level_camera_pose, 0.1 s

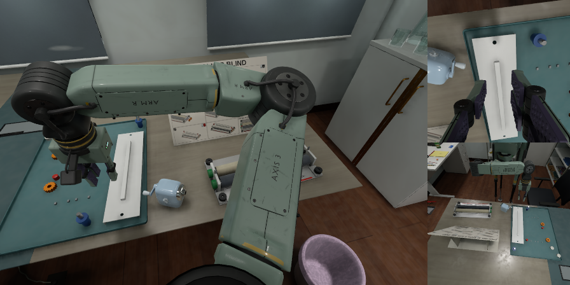R -264 398 293, -12 98 15, -99 -10 -12, 30. Base. Head 2 45. Camera 1343, 0 70 71, 100 0 0
R434600323488598515401490488030 B500500500 E500500

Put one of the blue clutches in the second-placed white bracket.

R423605318485597518408494460030 E501500
